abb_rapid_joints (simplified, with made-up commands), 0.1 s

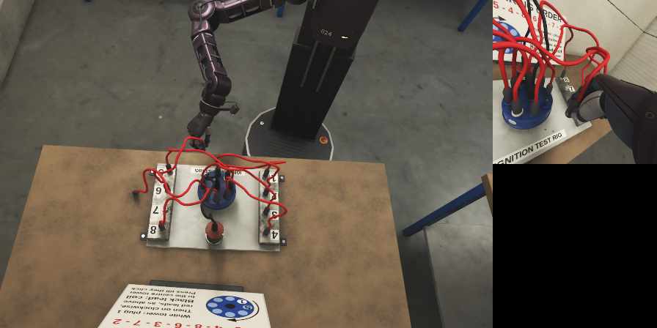R joints 53 63 -63 100 35 -57 84, 574 -312 1025, 25 21 -94, 84 -54 10, 9, tips 11 30 105, 18 50 107, 2 53 109, -8 34 55, -18 33 50. Torso joints 781. Base. Camera 1112 -113 2069, -44 -4 -90, -26 96 8
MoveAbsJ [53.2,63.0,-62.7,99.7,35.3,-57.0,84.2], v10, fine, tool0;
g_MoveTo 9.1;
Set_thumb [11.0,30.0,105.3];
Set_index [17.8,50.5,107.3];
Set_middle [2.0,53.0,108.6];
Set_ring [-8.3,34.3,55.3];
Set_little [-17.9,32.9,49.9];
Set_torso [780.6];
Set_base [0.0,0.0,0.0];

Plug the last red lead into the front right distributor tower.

MoveAbsJ [52.8,62.8,-62.7,99.4,34.3,-56.6,84.7], v30, fine, tool0;
g_MoveTo 0.0;
Set_thumb [12.2,52.9,96.1];
Set_index [16.9,39.9,103.8];
Set_middle [4.0,40.6,103.3];
Set_little [-17.7,32.9,49.5];
Set_base [-0.1,0.2,0.0];
